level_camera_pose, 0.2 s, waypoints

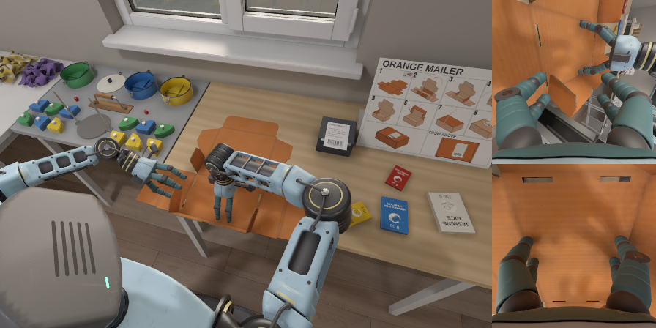R -109 806 436, 0 100 0, -29 0 -96, 112, tips 19 -66 131, 19 66 131, -19 66 131, -19 -66 131. L -274 735 452, 78 58 -24, 55 -82 -17, 77, tips 19 46 130, 19 -47 130, -19 -46 129, -19 46 130. Base. Camera 821, -6 81 58, 100 7 0
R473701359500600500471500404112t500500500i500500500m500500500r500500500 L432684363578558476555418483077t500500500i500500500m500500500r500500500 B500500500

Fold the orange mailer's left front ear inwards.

R470699360500600500471500404111t500500501i500495502m500497501r500502501 L434684372564574480571433479047t500482483i500517484m500518483r500482483 B499500500
